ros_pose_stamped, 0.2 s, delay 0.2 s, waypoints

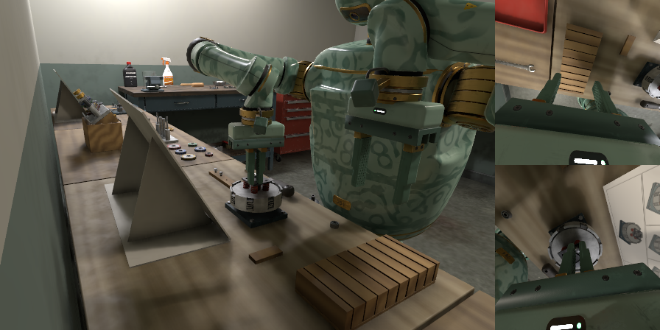R 405 -36 97, 0 1 -100, 97 -25 0, 9. L 385 255 178, 1 0 -100, 0 -100 0, 60. Base. Camera 764 516 342, -50 -81 -31, -86 52 2
right_pose: {position: {x: 0.4045, y: -0.0358, z: 0.0973}, orientation: {x: -0.790, y: -0.613, z: -0.003, w: 0.005}}
right_gripper: {position: 0.0088}
left_pose: {position: {x: 0.3846, y: 0.2546, z: 0.1782}, orientation: {x: 1.000, y: 0.001, z: 0.004, w: 0.002}}
left_gripper: {position: 0.0601}
base: {forward: 0.0000, left: 0.0000, turn_left: 0.000}

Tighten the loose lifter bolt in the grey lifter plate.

right_pose: {position: {x: 0.4072, y: -0.0374, z: 0.0978}, orientation: {x: -0.909, y: -0.418, z: -0.003, w: 0.005}}
right_gripper: {position: 0.0000}
left_pose: {position: {x: 0.3852, y: 0.2538, z: 0.1777}, orientation: {x: 1.000, y: 0.005, z: 0.006, w: 0.002}}
base: {forward: -0.0006, left: 0.0000, turn_left: 0.000}
